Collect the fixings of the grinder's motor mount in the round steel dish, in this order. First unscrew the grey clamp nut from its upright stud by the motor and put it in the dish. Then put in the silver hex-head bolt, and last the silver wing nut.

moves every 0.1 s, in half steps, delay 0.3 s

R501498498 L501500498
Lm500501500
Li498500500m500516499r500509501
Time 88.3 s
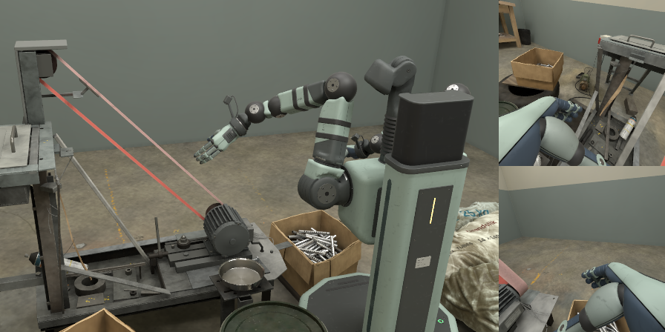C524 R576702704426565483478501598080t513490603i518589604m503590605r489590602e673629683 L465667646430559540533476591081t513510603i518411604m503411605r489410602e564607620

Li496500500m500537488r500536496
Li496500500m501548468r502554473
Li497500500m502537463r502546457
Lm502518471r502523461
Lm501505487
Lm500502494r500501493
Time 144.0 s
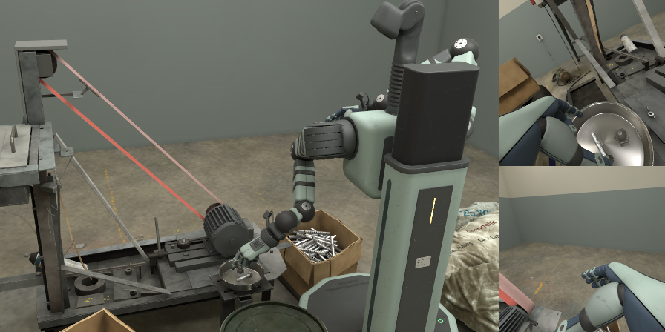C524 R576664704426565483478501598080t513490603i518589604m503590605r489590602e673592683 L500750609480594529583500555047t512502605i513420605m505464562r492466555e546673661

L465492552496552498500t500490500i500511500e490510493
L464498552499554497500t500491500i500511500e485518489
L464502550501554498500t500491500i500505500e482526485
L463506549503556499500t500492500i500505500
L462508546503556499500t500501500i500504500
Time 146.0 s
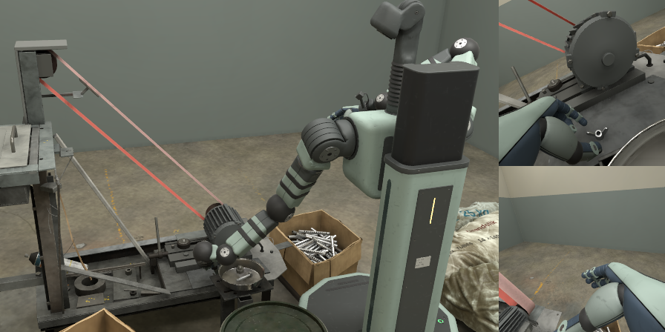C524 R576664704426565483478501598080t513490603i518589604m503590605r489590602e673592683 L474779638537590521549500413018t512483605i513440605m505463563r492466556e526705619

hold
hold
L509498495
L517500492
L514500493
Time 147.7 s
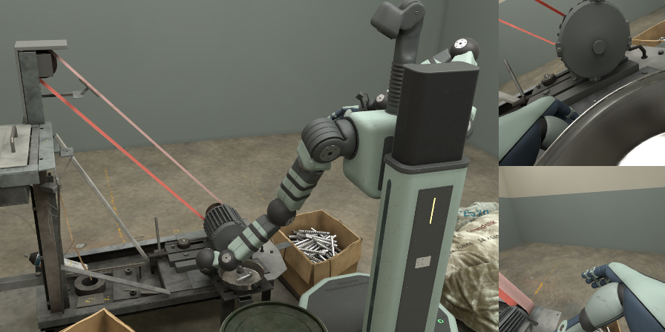C524 R576664704426565483478501598080t513490603i518589604m503590605r489590602e673592683 L476784636537591520549500413007t515474605i513446606m505464563r492466556e527706615

Lt498492499i501506500
Lt497491499i500506500
Lt497494498m500500499r500500499
Lt498491497i501509497m500500498r500500498
Lt498490497i502508497m500500497r500500497
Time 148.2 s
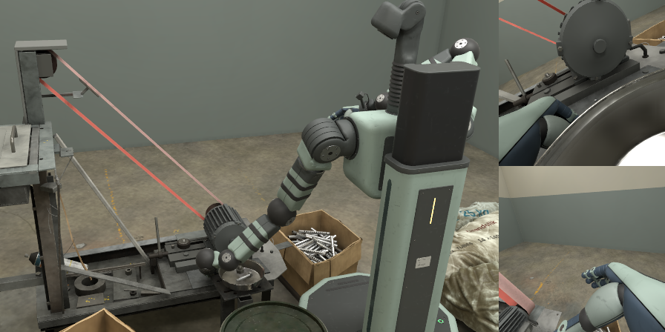C524 R576664704426565483478501598080t513490603i518589604m503590605r489590602e673592683 L476784636537591520549499413000t515468605i514455606m505464563r492466556e527706615

L503500503
L504484506t497496499i500499500m500500499r500500499
L506466507502502501500t497508499i498487501m500500501r500500501
L511456514499506506500t498516499i497479501m500500502r500500502e517494536
L515460524496512509500t499517499i499482500m500500502
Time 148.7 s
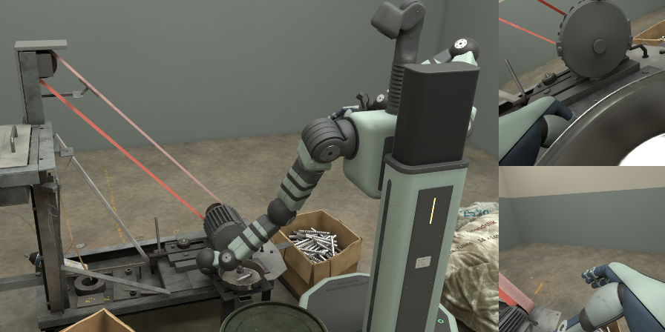C524 R576664704426565483478501598080t513490603i518589604m503590605r489590602e673592683 L476783636537591520549499413000t515467605i515459605m505463560r492466553e527706615

L523472537493520515500t500512500i499487499
L527484543494526519500r500500501
L529496544494526519500
L526506540495524515500
L520518529495516511500
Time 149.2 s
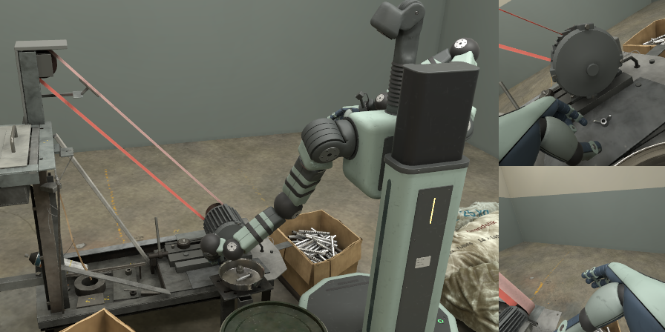C524 R576664704426565483478501598080t513490603i518589604m503590605r489590602e673592683 L480775642531594514540500408019t513483604i513439605m505463562r492466555e532705624

L514526517498508505500
L507526508501504503500
L504522502
L500514500
hold
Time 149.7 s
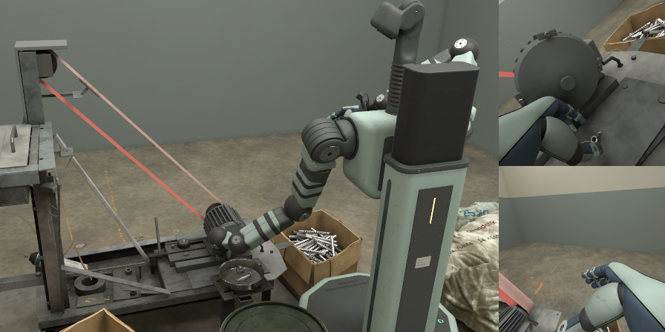C524 R576664704426565483478501598080t513490603i518589604m503590605r489590602e673592683 L485780650522597506525500403021t513484605i513437605m505463562r492466556e540707623

hold
hold
L496502494t500495500i500503500
L493508492t500494500i500504500
L493514492t500494500i500504500
L497514497t500495500i500504500
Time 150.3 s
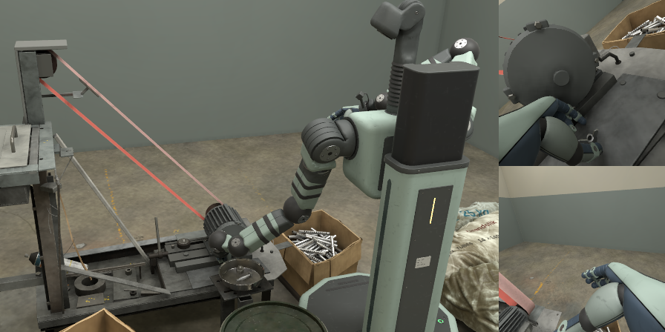C524 R576664704426565483478501598080t513490603i518589604m503590605r489590602e673592683 L485782650522597506524500403021t513484605i513437605m505463562r492466556e540707622

L501508498t500495500i500504500
Li500504500
L502508501500498500500t498495500i500504500
Lt498494499i500504500
L504508502t498493499i500504500
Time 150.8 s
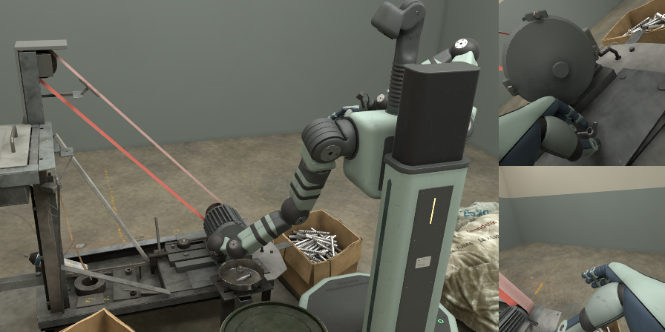C524 R576664704426565483478501598080t513490603i518589604m503590605r489590602e673592683 L483784649522597506525500403012t514478605i513443605m505463562r492466556e538707620

Lt497492499i500505500
Lt498493499i501505500
Lt498493499i501505500
Lt498493499i501505500
Lt498496499i500503499
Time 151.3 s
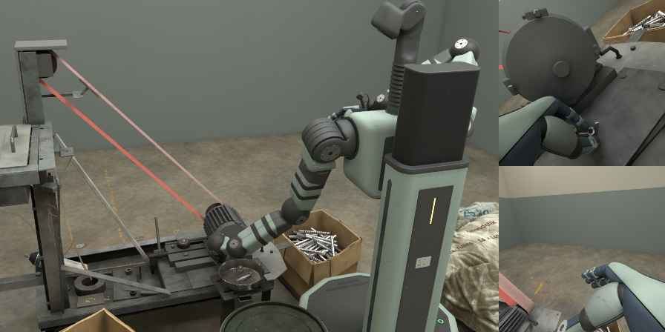C524 R576664704426565483478501598080t513490603i518589604m503590605r489590602e673592683 L483784649522598505526499403006t515475605i513449605m505463562r492466556e538707620

Lt499492497i501506497m500500498r500500498
Li501507497m500500497
Lt500491498i501508498r500500497
Lt500492498i501505499m500500497
Lm500500497r500500498
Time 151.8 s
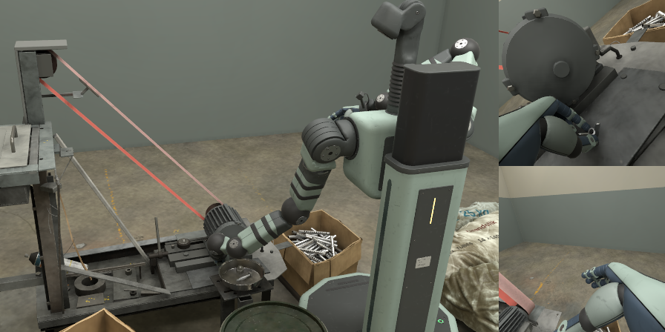C524 R576664704426565483478501598080t513490603i518589604m503590605r489590602e673592683 L483784649521598505525499403003t514473605i514452605m505463561r492466555e538707620

Li501505498r500500498
hold
Lm500500498r500500498e501496507
Le505490524
L504506502e504486535
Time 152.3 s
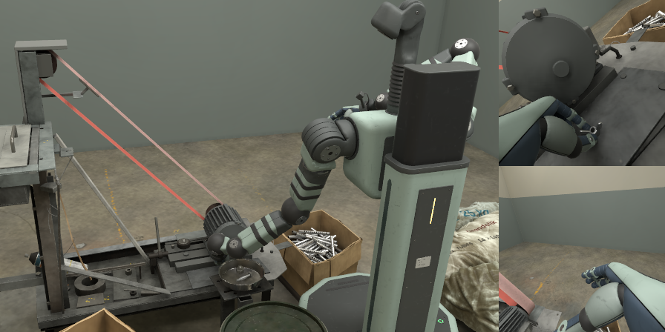C524 R576664704426565483478501598080t513490603i518589604m503590605r489590602e673592683 L483784649521598505526500403001t514472604i514454605m505463557r492466551e538708620

Lm500499498r500499498e504486535
L502506501e501486531
Le498486530
Le495484526
L502506501500498500500e494484524
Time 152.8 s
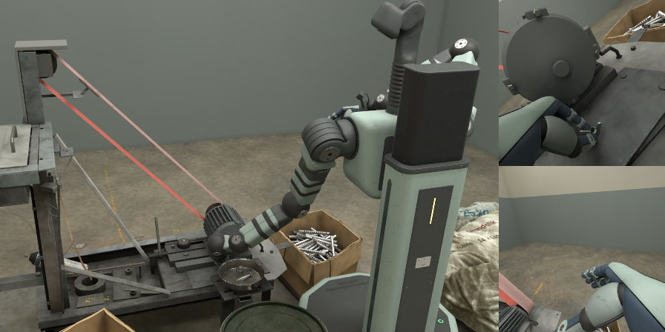C524 R576664704426565483478501598080t513490603i518589604m503590605r489590602e673592683 L483784649522597505525500403001t514471604i514454605m506463555r492465549e539705627

Le491484520
L503488499
L502462496500496500500
L500434480500484500500t500495499i500504499
L499414462502468501500t501496499i500503499m500501502r500500501
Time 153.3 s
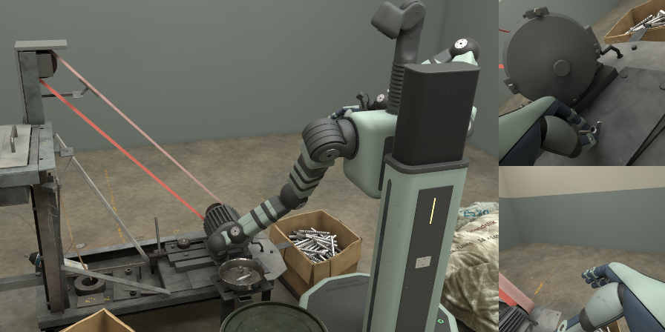C524 R576664704426565483478501598080t513490603i518589604m503590605r489590602e673592683 L483784649522597506526500404001t514471604i514453605m506462554r492465548e537701634

L500414452500456500500
L501422450500448500500m500501502r500500502
L503436455499446502500i501505499
L506450463497446503500t501495499
L507462470495444502500
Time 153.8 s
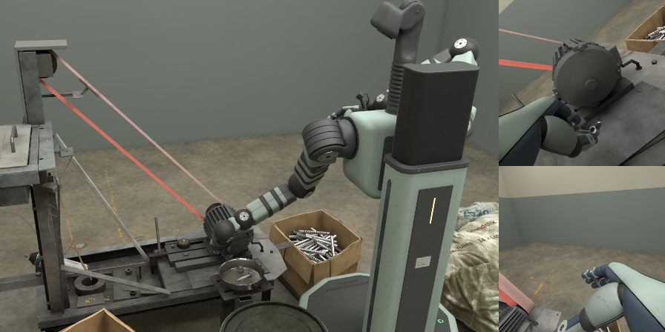C524 R576664704426565483478501598080t513490603i518589604m503590605r489590602e673592683 L483765641519598511550500413000t514471604i513452605m506463555r492465549e544695643

L508470473494444504500t500496499i500504498
L508476473494444504500
L510482469494444504500m500500501
L514488465495444502500
L517494462496446500500
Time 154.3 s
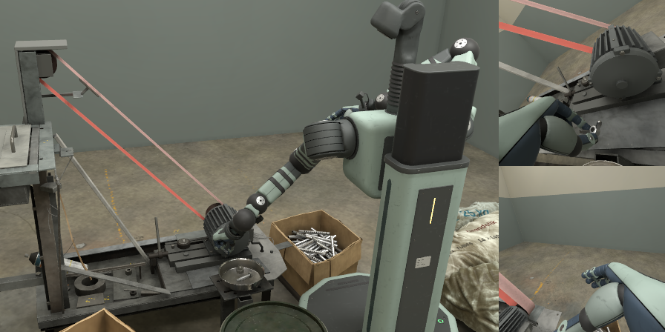C524 R576664704426565483478501598080t513490603i518589604m503590605r489590602e673592683 L485753632508599515588500453000t514471604i513453605m506463556r492465550e542674660

L521504453496446500500e425460486
L522512442496446500500e450498480
L519524438497450503500
L517534442497456501500
L512538459497470501500
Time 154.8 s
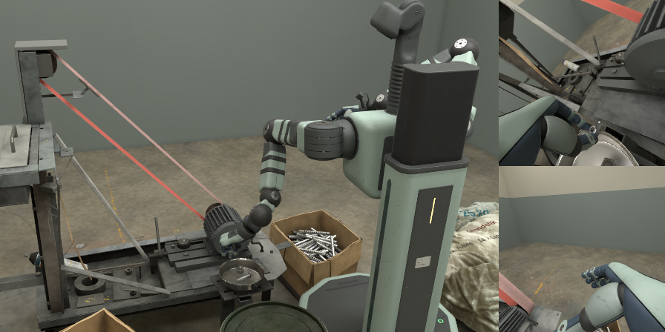C524 R576664704426565483478501598080t513490603i518589604m503590605r489590602e673592683 L489753622501599513600499497000t514471604i513453605m506463557r492465550e523657662

L505536480
L501524494500498500500
L500510500
hold
hold
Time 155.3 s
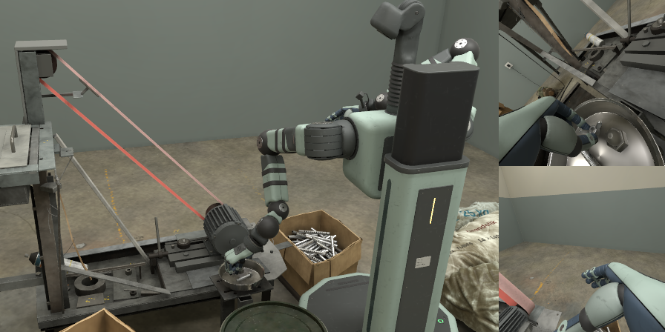C524 R576664704426565483478501598080t513490603i518589604m503590605r489590602e673592682 L491762611497599510597500525000t514471604i513453605m506463557r492465550e518665657

Li500503499
L500498500500498500500t500498500i500501500
Lt500501500i500499500
hold
L503500499t500501500
L503496499t500501500i500499500
L501480498t500502500i499498500
